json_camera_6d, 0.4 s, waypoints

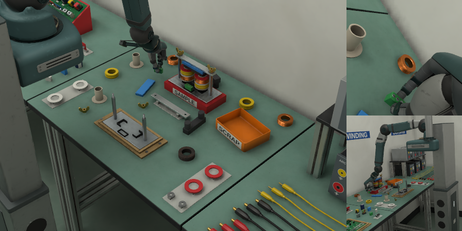R -53 -175 1958, 6 79 61, 45 -57 69, 0, tips 14 35 124, 16 57 126, 6 44 67. Base. Camera 1136, -1 -78 -62
{"arm": {"position": [-0.053, -0.175, 1.958], "rotation": [-0.892, -0.230, 0.389, 0.448, -0.566, 0.692], "gripper": 0.000, "thumb": [0.014, 0.035, 0.124], "index": [0.016, 0.057, 0.126], "middle": [0.006, 0.044, 0.067]}, "base": [0.000, 0.000, 0.000]}

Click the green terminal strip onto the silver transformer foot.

{"arm": {"position": [-0.081, -0.133, 1.880], "rotation": [-0.874, -0.247, 0.419, 0.482, -0.550, 0.682], "gripper": 0.000, "thumb": [0.017, 0.051, 0.119], "index": [0.019, 0.042, 0.120], "middle": [0.006, 0.044, 0.064]}, "base": [0.000, 0.000, 0.000]}
